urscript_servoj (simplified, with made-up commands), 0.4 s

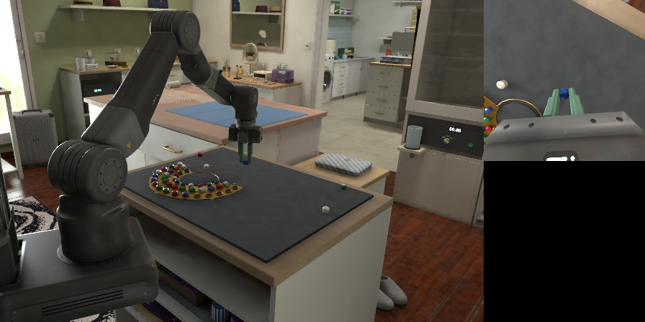R joints -41 57 60 1 58 -11, 590 379 68, 5 6 -100, 79 -62 0, 18. Torso joints 504. Base. Camera 40 -846 533, 38 86 -33, 92 -39 2
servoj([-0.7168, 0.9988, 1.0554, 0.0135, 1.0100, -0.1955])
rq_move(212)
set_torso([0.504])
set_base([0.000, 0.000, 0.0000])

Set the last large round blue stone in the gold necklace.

servoj([-0.7499, 0.8211, 1.4244, 0.0209, 0.8241, -0.2176])
rq_move(254)
